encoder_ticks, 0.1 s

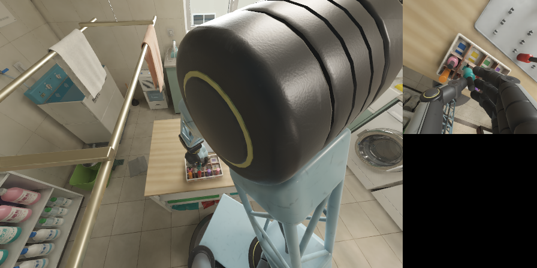R joints -80 25 -17 130 2 25 85, 288 434 137, 11 -3 -99, 93 -35 11, 12, tips 0 -18 176, 30 14 178, 0 18 179, -30 13 177. Torso joints 552. Base. Head 31 53. Camera 3 242 875, 51 31 -80, 51 -86 0
1132,2337,1858,3525,2065,2332,3012,12,0,-18,176,30,14,178,0,18,179,-30,13,177,552,0,0,2048,2400,2654

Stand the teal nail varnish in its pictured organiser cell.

1132,2339,1859,3526,2066,2329,3012,0,0,-14,175,30,14,177,0,12,177,-30,13,177,552,0,0,2048,2398,2654
